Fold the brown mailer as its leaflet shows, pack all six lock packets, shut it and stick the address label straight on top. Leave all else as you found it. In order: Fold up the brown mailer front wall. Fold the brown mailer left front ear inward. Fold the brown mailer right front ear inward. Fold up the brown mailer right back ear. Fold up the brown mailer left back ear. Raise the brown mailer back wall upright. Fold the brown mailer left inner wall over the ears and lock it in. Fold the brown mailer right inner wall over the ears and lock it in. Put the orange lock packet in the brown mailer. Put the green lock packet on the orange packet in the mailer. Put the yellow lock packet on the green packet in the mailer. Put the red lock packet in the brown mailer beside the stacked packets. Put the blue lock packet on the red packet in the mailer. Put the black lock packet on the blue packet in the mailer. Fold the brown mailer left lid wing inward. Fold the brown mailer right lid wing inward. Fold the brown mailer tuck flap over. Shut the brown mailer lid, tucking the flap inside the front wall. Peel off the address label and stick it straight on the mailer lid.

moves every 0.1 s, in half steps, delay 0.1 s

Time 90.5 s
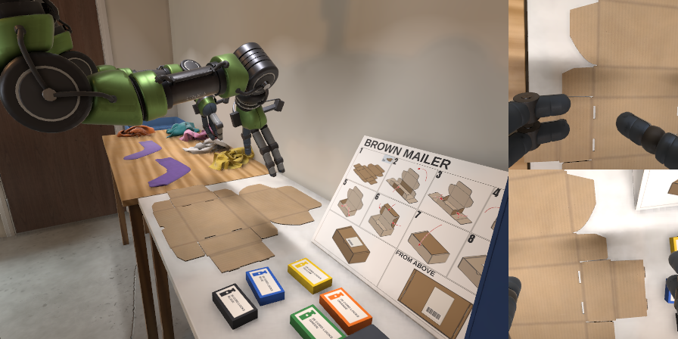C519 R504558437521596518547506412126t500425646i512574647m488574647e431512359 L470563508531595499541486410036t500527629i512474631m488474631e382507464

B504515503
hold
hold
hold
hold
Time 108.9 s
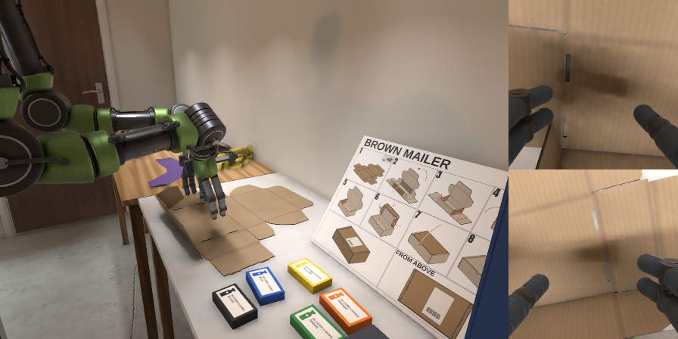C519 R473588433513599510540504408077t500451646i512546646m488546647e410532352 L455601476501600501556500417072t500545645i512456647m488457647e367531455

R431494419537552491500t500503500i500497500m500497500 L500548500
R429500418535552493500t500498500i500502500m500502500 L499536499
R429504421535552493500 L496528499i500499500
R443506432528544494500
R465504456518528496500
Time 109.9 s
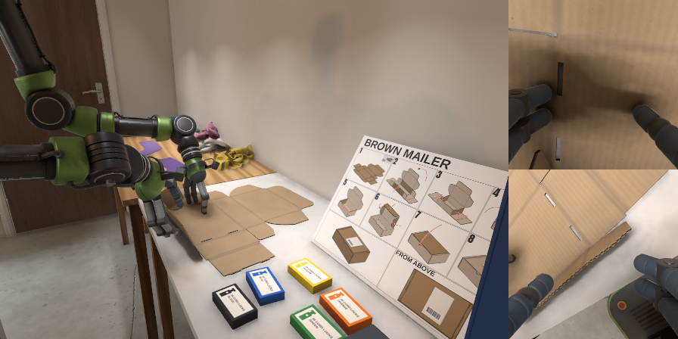C519 R455586413530590531497533406071t500455646i512544646m488544647e379517322 L456608476502600502556501417072t500545645i512456646m488455646e370531456

hold
Lt500501501
R506502506 Lm500501502
R507504507
hold
Lt500501501
hold
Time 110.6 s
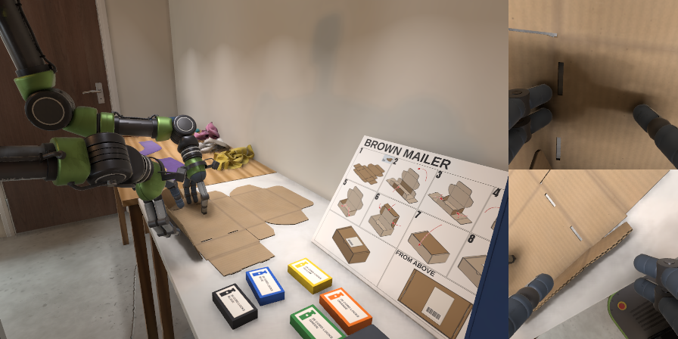C519 R456587413530590531497533406071t500455646i512544646m488544647e379518323 L456608476502600502556501417072t500545645i512456647m488456646e370531456

hold
R511532511500502500500 Lm500502502
R518566518 Lt500502501i500501500
R525594525
R531598528500502500500 Li500501500
R544566530499500499500
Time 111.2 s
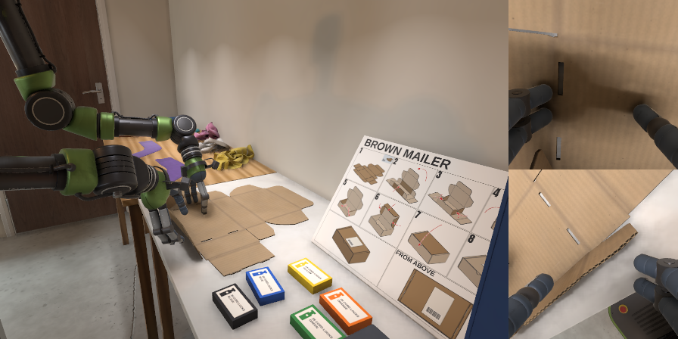C519 R457594415530590531496533406071t500455646i512544646m488544647e382520325 L456608476502600502556500417072t500545646i512456647m488456646e370531456

R555528532497494497500
R561494544494486497500
R557478557489476497500
R540474573482462499500
R520478582475450500500
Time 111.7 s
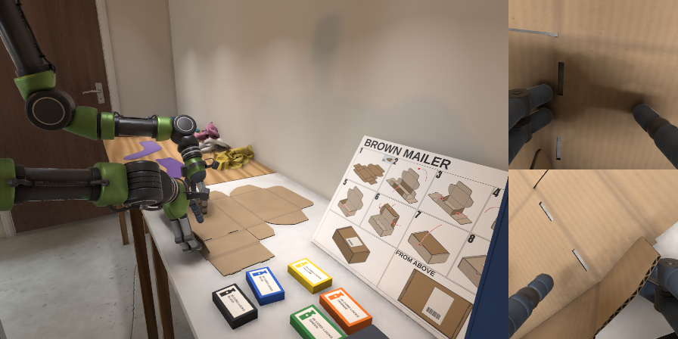C519 R467600422530590530502531405072t500455646i512545646m488544647e390526335 L456608476502600502556500417072t500545646i512456647m488456646e370531456

R492488585467440507500
R472498582465434513500i500498500
R470506581466434517500
R473512578470438518500m500497500
R466518565476450518500m500496500
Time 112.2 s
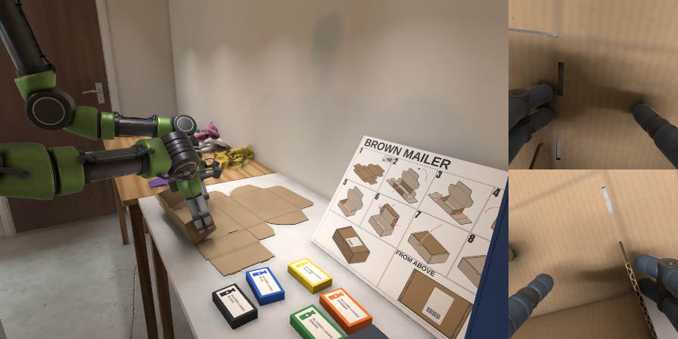C519 R466598438517596521538514408073t500455646i512544646m488547647e406531347 L456608476501600501556500417072t500545646i512456647m488456646e370531456

R452522548483464517500m500495500
R446522528490480513500m500495500
R451520513
R465516504
R483510500m500497500 Lt500502500
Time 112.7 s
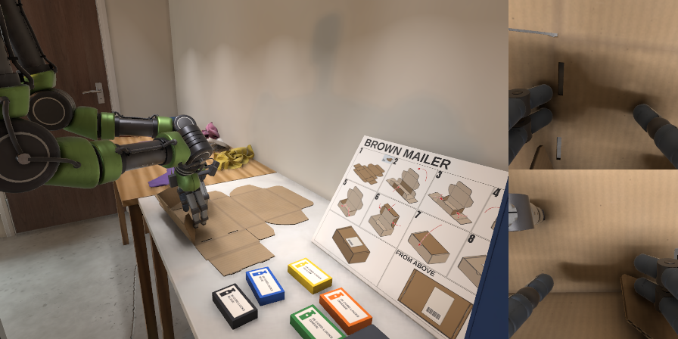C519 R457602446504599512557508419071t500455646i512544646m488544646e415532357 L456608476501600501556500417072t500545646i512456647m488456646e370531456

R516494501500502500500
R547480499501504499500
R575468476m500499500
R586460448501506499500
R564442431m500501500 Lm500501502
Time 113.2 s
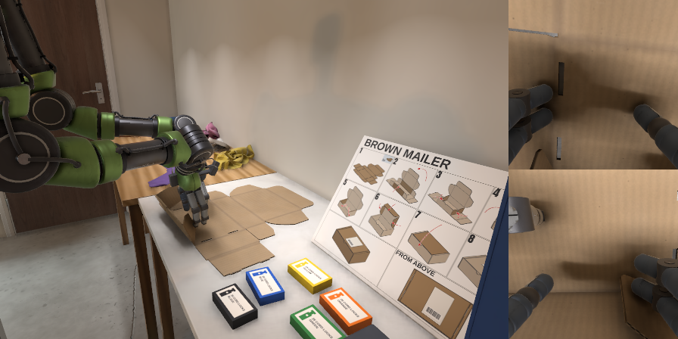C519 R460601446504599513557508418070t500455646i512544646m488542646e415532358 L456608476501600502556501417072t500545645i512456647m488456646e370531456

R528424429m500502500
R496406442
R477400458m500502500
R477424475
R486456489
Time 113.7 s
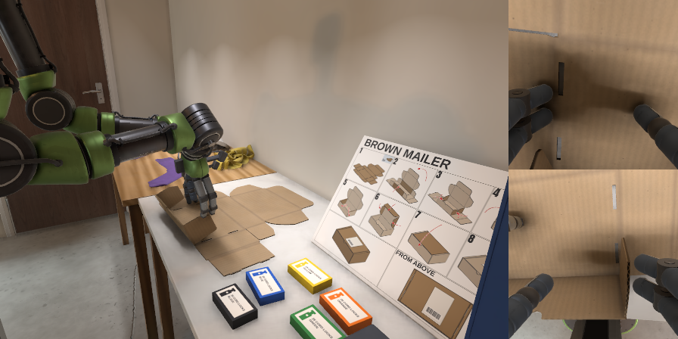C519 R466586433504599514555509417071t500455646i512544646m488543646e410532353 L456608476501600502556501417072t500545645i512456647m488456646e370531456

hold
hold
Lt500501501i500500499
hold
R507504501t500503495i500496494m500496494
R540514500500496503500t500512484i500488484m500488484 Li500499501m500501502
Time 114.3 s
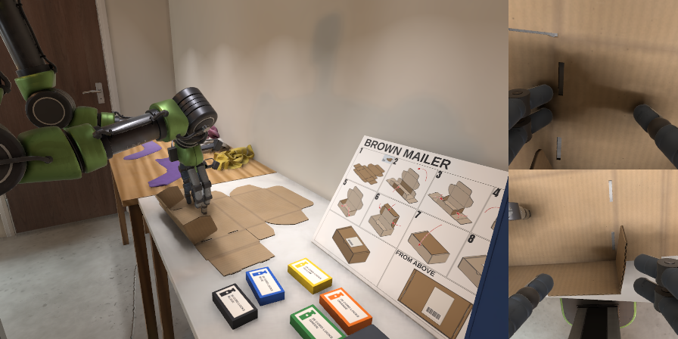C519 R464580432504599513555508417071t500455646i512544646m488544646e409532351 L456608476501600502556501417072t500545645i512457646m488456646e370531456

R578528499501492507500i500488485
R609538498501488510500t500511489i500490490m500490490
R622544497501486510500t500501500i500500499m500500499
R623550498500486508500t500507497i500495498m500495498
R620556501500486508500t500504499i500496499m500496499 Lt500502501i500501500
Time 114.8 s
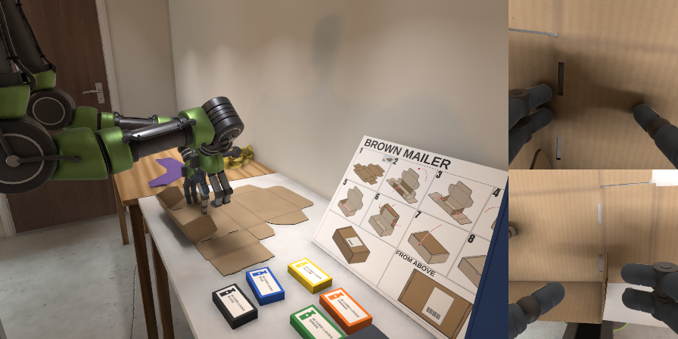C519 R477585431500599514559512420044t500469631i512530631m488530631e418532359 L456608476501600502556501417072t500545645i512456647m488456646e370531456

R613568508497484508500t500507495i500496497m500496497
R606578515496484507500t500501500i500498500m500498500
R598586521494482506500
R589586521494484506500i500500501
R562566517496488504500
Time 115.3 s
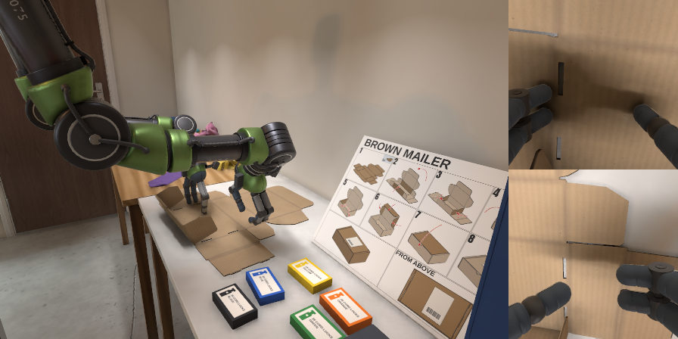C519 R499598433492599512566514427035t500474629i512526630m488526630e442527372 L456608476501600501556500417072t500545646i512456647m488456647e370531456

R534538508
hold
hold
hold
Li500502500
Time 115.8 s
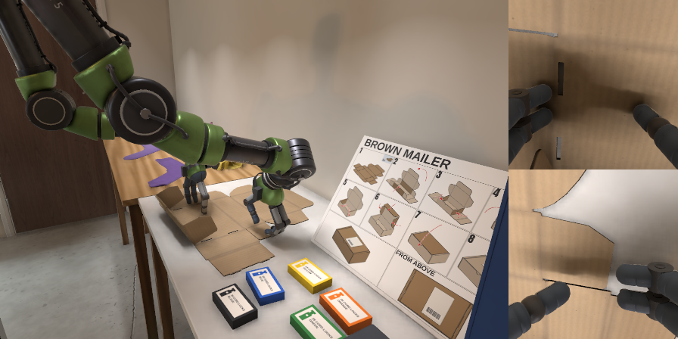C519 R507606435490599510570514430036t500473629i512526630m488526630e455520379 L456608476501600501556500417072t500545646i512456647m488456647e370531456

Li500502499
hold
hold
R500502500 Li500499500
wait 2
R499516501
R500528503 Lm500501501
R500536503 L496526499
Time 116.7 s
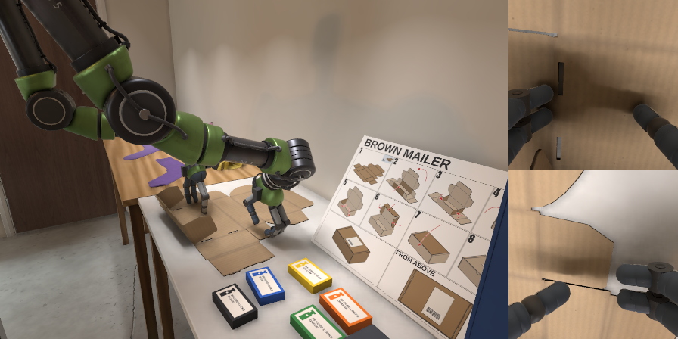C519 R507607434490599510570514430036t500473629i512526630m488526630e455520379 L456608476501600501556500417072t500545646i512457646m488456646e370531456

R500532503
R497522508 Lt500503500
R493512513 Lm500501502
R490506516
R489504517
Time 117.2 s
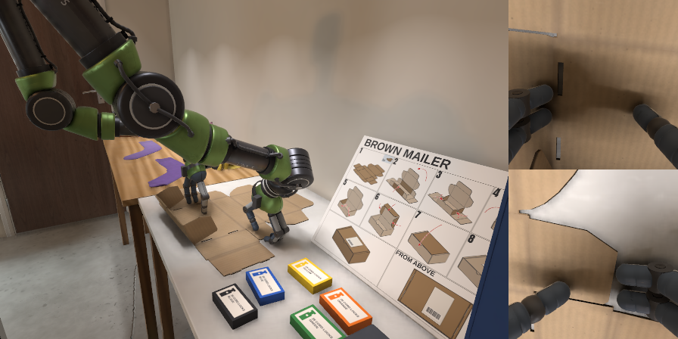C519 R506612435490599510570514430036t500473629i512526630m488526630e458518381 L456608476501600501556500417072t500545645i512457646m488456646e370531456

hold
Ri500498501 Lm500502502
R496500507504498496500i500496501
R496496507510498490500i500494501
R494494506523498477500 Lt500504501
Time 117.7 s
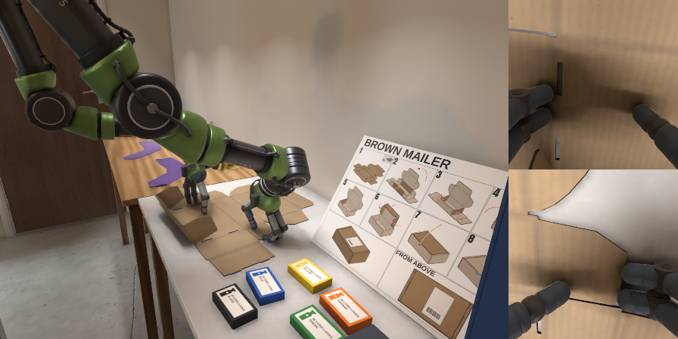C519 R505612437491599510570514429038t500473629i512530630m488526631e457519381 L456608476501600502556501417071t500544645i512457646m488455646e370531456

R496492504537498466500i500492500 L494526500
R496492504549498453500i500491499
R494492506557498446500i500490497
R496492507555500445500i500489496 Lt500505501m500503503
R496494510549504448500i500488496
